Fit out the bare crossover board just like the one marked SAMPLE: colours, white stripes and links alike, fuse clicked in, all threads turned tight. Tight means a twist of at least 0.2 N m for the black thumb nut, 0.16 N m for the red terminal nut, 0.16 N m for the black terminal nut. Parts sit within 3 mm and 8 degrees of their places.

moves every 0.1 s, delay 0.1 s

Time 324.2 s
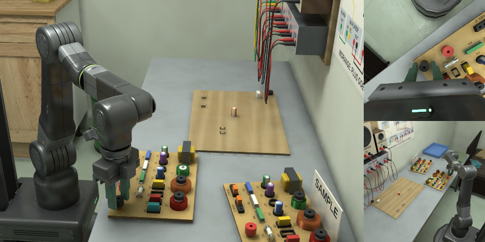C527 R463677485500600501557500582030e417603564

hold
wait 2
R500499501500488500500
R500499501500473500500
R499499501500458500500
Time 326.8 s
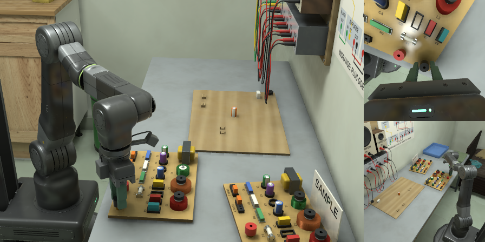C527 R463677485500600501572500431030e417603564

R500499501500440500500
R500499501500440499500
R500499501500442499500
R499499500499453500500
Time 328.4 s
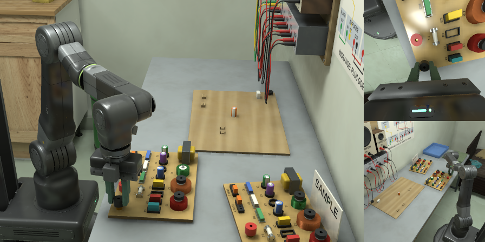C527 R463677485500600500584500445025e417603564

R500500501500560500500
R500500501500560500500
R499500501500559500500
R499500501500559500500
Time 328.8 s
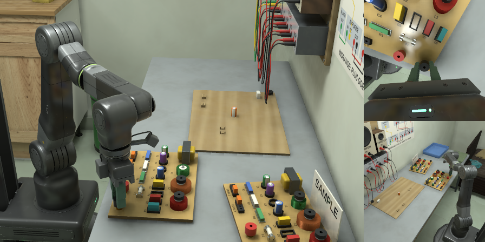C527 R463677485501600500511500401025e417603565

R499500501500560500500
R499500501500560500500
R499500501500560500500
R499500501500560500500
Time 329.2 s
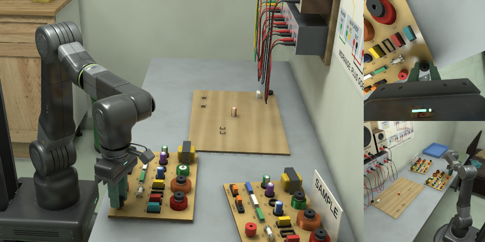C527 R463677485500600499430500429025e417603565

R499500502500560500500
R500500502500560500500
R500500502501560500500
R500500502501559500500
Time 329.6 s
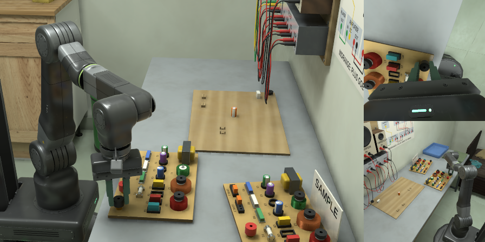C527 R463677485500600499400500499025e417603565

R500500502500559500500
R500500502500560500500
R500500502501560500500
R500500502500560500500
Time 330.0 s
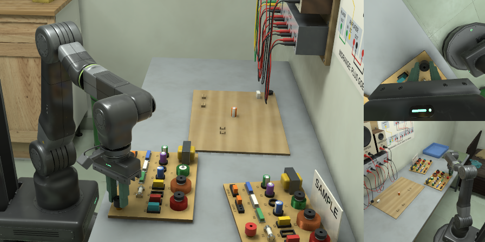C527 R462677485500600500435500576025e417603565

R500500502500560500500
R500500501500560500500
R500500501500557500500
R500500501500547500500
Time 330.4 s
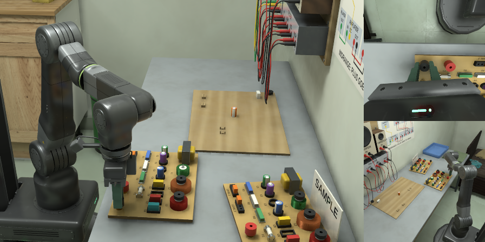C527 R462677485499600500518500598025e417603564

R500500501500535500510
R500500501500519500506
hold
hold
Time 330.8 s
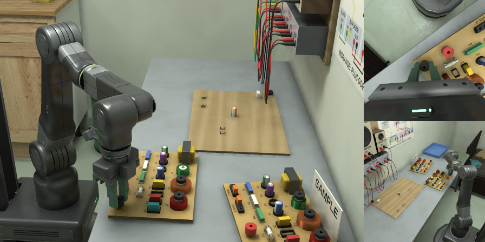C527 R463677485499600500557500582035e417603564

hold
R500499501
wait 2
R500500501500488499500
R500500501500474499500
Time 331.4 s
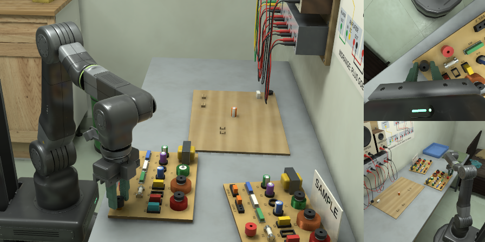C527 R463677485500600500551500586031e417603564

R499499501500458500500
R499499501500446500500
R500499501500441500500
R500499501500440500500
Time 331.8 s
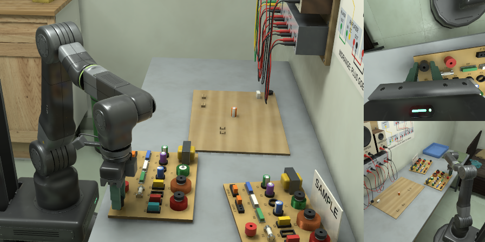C527 R463677485500600500492499600031e417603564

R500499501500440500500
R500500500500440500500
R500500500500440500500
R499499501500441500500
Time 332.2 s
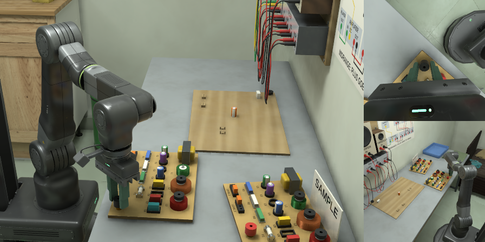C527 R463677485499600500418499557031e418603564

R499499501500441499500
R500499501500440499500
R500499501500440500500
R500499501500440500500
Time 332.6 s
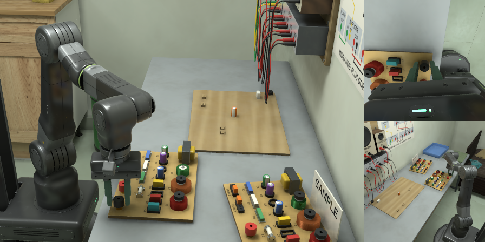C527 R463677485500600500404500472031e417603565

R499500501500440500500
R499500501500440500500
R500499501499440500500
R500499501499440500500
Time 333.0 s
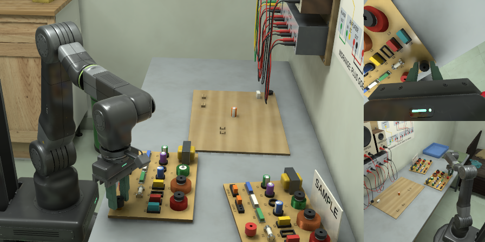C527 R463677485500600500461500408031e417603565

R500499501500440500500
R500499501500440500500
R499499501500440500500
R499499501500440500500
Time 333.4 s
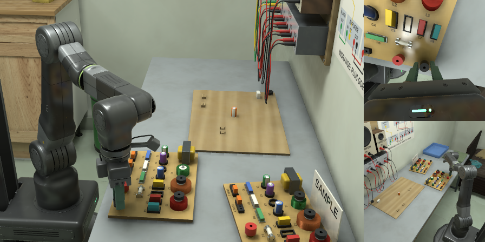C527 R463677485500600500547500412031e417603564

R500500501500440500500
R500500501500440500500
R500499501500440499500
R500499501500443499500
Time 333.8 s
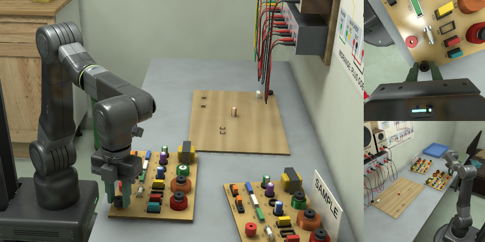C527 R463677485500600501598500481031e417603564

R499499501499453500500
R499499501499465500490
R500499501500481500500
hold
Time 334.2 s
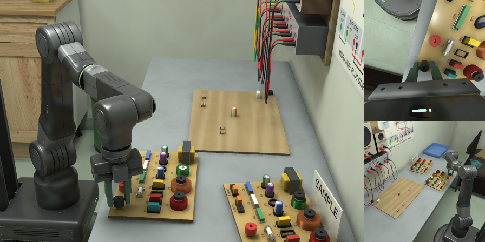C527 R463677485500600500590500544025e417603564

hold
R500500501500502500500
R500500501500513500500
R500500501500526500500
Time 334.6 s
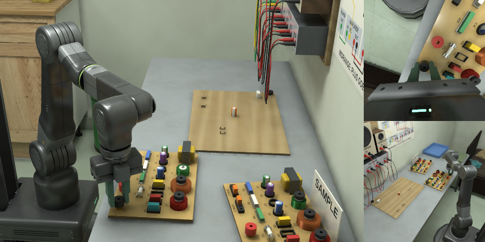C527 R463677485500600500591500542025e417603564

R500500501500541500500
R500500501500553500500
R500500501500559500500
R500500501500560500500
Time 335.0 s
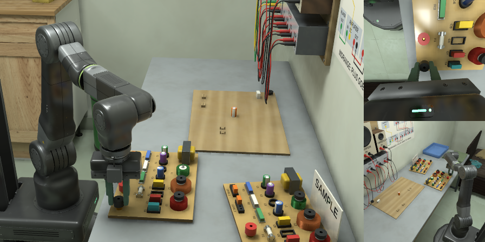C527 R463677485500600500597500478025e417603564

R500500501500560500500
R500500501500560500500
R499500501500560500500
R499500501500560500500
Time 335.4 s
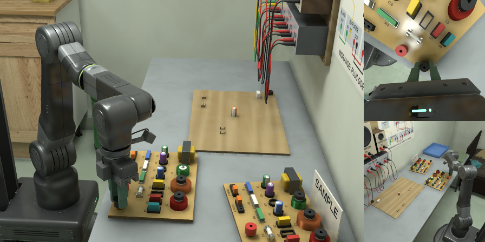C527 R463677485501600500534500406025e417603565

R499500501500560500500
R499500501500560500500
R499500501500560500500
R499500501500560500500
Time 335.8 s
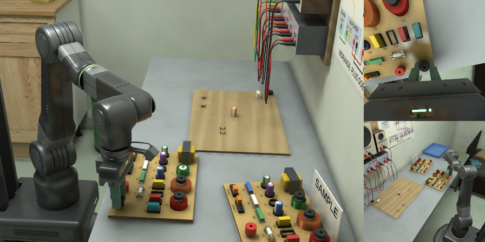C527 R463677485501600500448500415025e417603565

R499500502500560500500
R499500502500560500500
R499500502500560500500
R499500502501560500500
